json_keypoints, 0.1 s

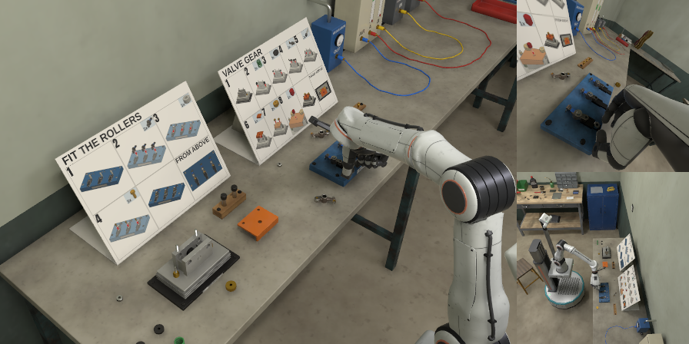R 582 -321 28, 9 0 -100, 7 -100 0, 6, tips 24 47 155, 25 87 157, 9 61 103, -14 58 91, -31 57 81. Base. Camera -52 740 1099, 51 -54 -67, -72 -69 0
{"arm": {"points": [571.6, -321.0, 147.8, 581.1, -307.9, 28.2, 583.0, -333.5, 28.3], "thumb": [24.3, 46.8, 154.7], "index": [24.9, 86.8, 156.9], "middle": [8.7, 60.9, 103.4], "ring": [-13.8, 58.4, 90.8], "little": [-31.3, 57.0, 81.3]}, "base": [0.0, 0.0, 0.000]}

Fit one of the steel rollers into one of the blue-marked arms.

{"arm": {"points": [565.9, -320.9, 147.9, 575.2, -307.6, 28.3, 577.1, -333.5, 28.4], "thumb": [24.5, 46.9, 154.7], "index": [24.7, 86.3, 157.2], "middle": [8.8, 62.0, 105.0], "ring": [-13.8, 57.9, 92.4], "little": [-30.3, 57.0, 83.0]}, "base": [0.0, -0.1, 0.000]}
